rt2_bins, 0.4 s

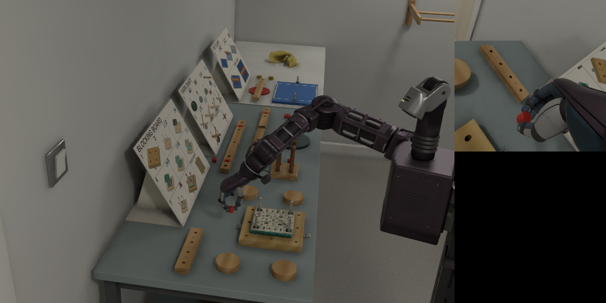R 554 101 99, 0 0 -100, 86 50 0, 11, tips 13 26 104, 20 51 105, 5 49 105, -8 33 50, -18 33 45. Base. Camera -11 1405 991, 37 -82 -44, -91 -42 3

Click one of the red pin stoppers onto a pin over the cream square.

0 86 118 151 128 128 126 255 128 128 128 128 128 128 128 128 128 128 128 127 128 129 128 128 128 128
